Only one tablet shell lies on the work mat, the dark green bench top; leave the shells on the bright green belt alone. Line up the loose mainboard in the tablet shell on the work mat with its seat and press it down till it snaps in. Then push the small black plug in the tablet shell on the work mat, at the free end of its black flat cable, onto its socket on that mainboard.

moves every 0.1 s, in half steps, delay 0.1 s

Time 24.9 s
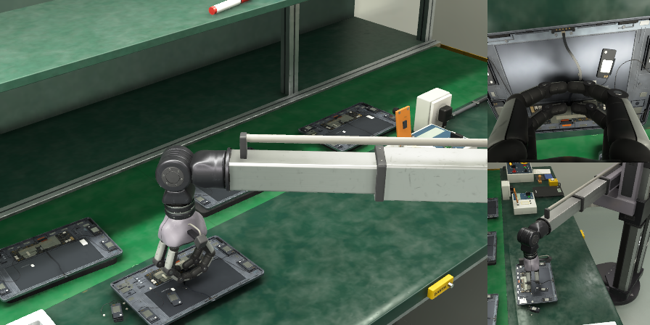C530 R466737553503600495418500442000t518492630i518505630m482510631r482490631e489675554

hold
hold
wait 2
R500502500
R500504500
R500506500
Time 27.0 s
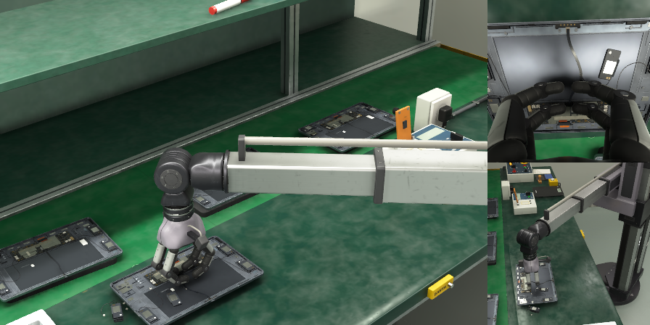C530 R465738553503600495421500439012t518485631i518513630m482513631r482487631e488677554

Ri500501500
hold
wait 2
R500498500
R500494500
R500490500
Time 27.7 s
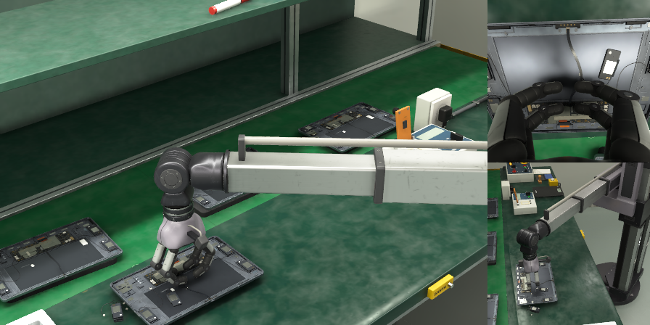C530 R465738553503600495421500439015t518485630i518516631m482516631r482485631e488676554

hold
hold
hold
Rt500505500i500495500m500495500r500505500
hold
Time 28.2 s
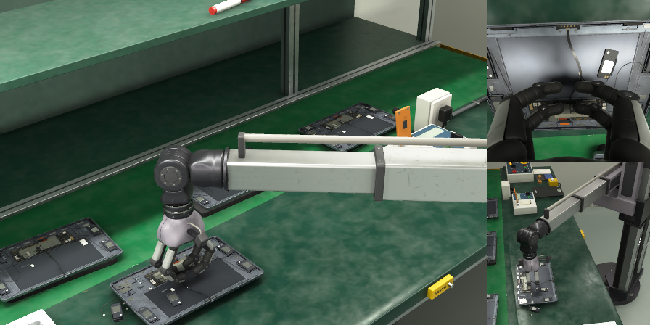C530 R465737553503600495421500439015t518485630i518516631m482516631r482485631e488675554

Rt500505500i500495500m500495500r500505500
Rt500503500i500495500m500495500r500505500
Rt500503500i500495500m500495500r500505500
Rt500503500i500495500m500495500r500505500
Rt500504500i500495500m500496500r500504500
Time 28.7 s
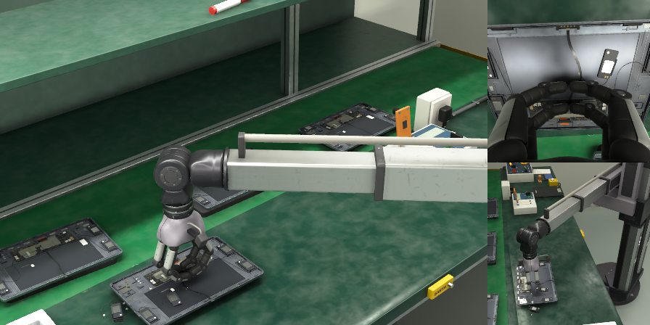C530 R465737553503600495421500439000t518492630i518508631m482508631r482493631e488675554

Rt500504501i500497500
Rt500501499i500496498m500496498r500505498
R499500498t500502498i500495497m500495497r500506497
R501500497m500494497
hold
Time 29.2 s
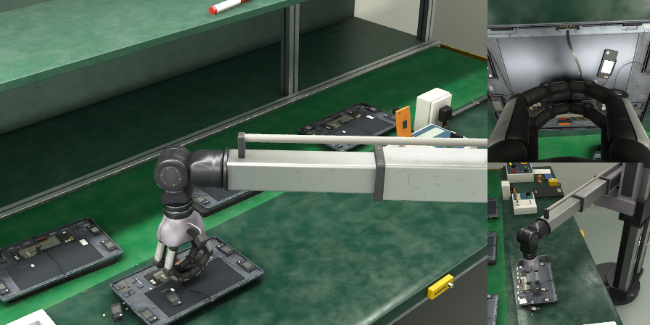C530 R465737553503600495421500439000t518493631i518506631m482506631r482494632e488675554

hold
R499500498m500495497r500504497
hold
Rm500496497
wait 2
R500502500t500502499r500503498
R500506500
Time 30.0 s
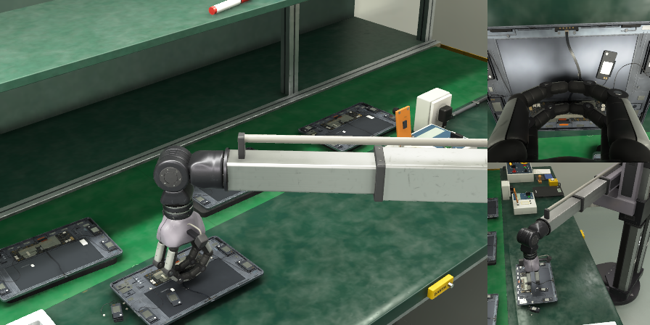C530 R465737553503600495421500439000t518493631i518506631m482506631r482494631e488675553

R500510500t500501499i500496498m500497498
Ri500497498
Rr500503498
hold
Ri500497498
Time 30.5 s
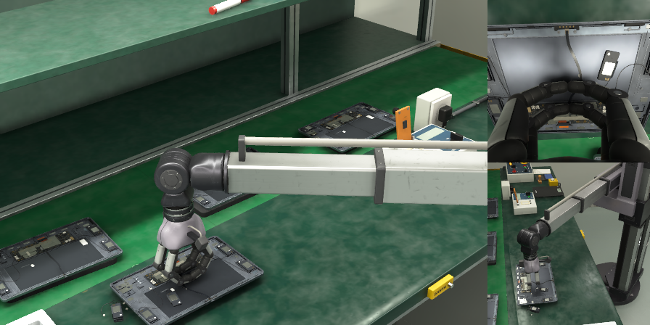C530 R465738553503600496421500439000t518493631i518505631m482506630r482494630e488677553

Rm500497499
R500502500500498500500r500502499
R501502502500488500500m500498499
R502500503500476500500
R502500503500470500500
R502500503500470500500
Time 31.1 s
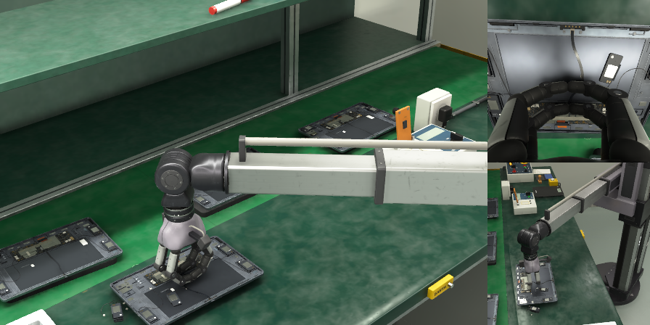C530 R466738553503600496427500432000t518493631i518505631m482506630r482494630e489677553

R504500502499480498500t500501499i500498498
Rr500502499
hold
Rt500501499
hold
R500504500
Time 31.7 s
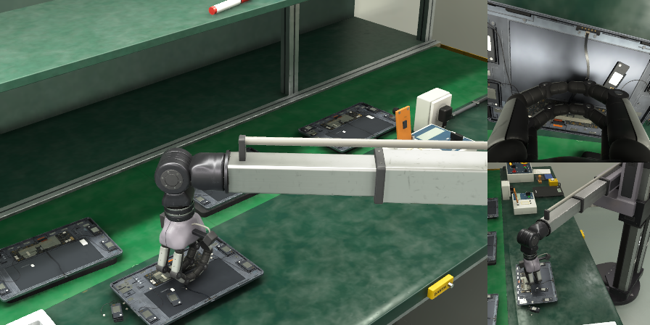C530 R466738554504600496437500422000t518493630i518506630m482506630r482494630e489676554

R500508500
R500508500m500498499
Rm500498500r500501500
hold
hold
R498498501r500501501
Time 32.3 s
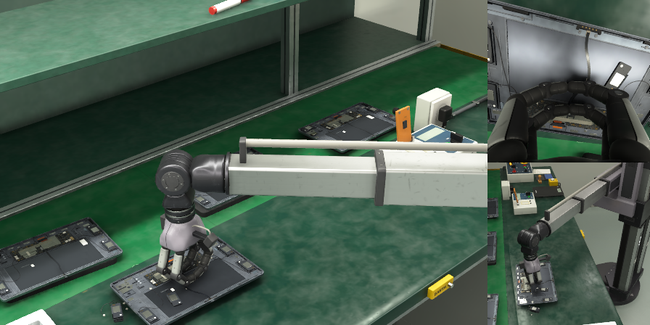C530 R466739554504600497437500422000t518492630i518506630m482507628r482494628e489678553

R498488501e498486501
R500476500m500499500e500476500
R500474500500500500500e500476500
hold
hold
